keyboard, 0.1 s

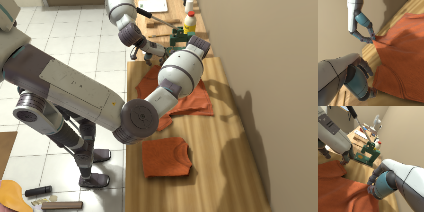R 155 833 873, -1 100 0, 19 1 98, 0, tips 21 53 151, 31 68 154, 6 66 153. L -17 873 958, -2 97 25, -99 2 -15, 40, tips 21 -27 153, 30 -88 155, 6 -88 154. Base. Camera 922, 0 80 60, 100 0 0

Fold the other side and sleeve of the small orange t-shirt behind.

L> f2 x5 thumb 0 -3 0 index 0 4 0 middle 0 3 0
